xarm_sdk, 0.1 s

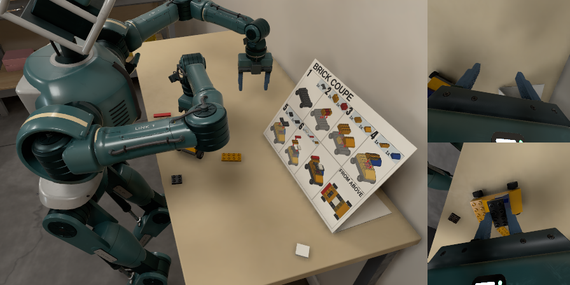R 307 105 956, 0 1 -100, 46 89 1, 31. L 502 282 972, 1 1 -100, 100 2 1, 78. Base. Camera 376 -737 1661, -1 73 -69, 100 1 -1
right.set_servo_cartesian([307.2, 104.9, 956.2, 179.6, -0.2, 152.6])
right.set_gripper_position(239)
left.set_servo_cartesian([502.5, 281.7, 972.4, 179.6, -0.5, 91.3])
left.set_gripper_position(601)
base.move(0.0, 0.0, 0.0)

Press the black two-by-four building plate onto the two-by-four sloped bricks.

right.set_servo_cartesian([307.3, 103.3, 950.4, 179.2, -0.5, 153.0])
right.set_gripper_position(173)
left.set_servo_cartesian([502.6, 281.6, 972.4, 179.6, -0.5, 91.3])
base.move(-0.1, -0.1, 0.0)
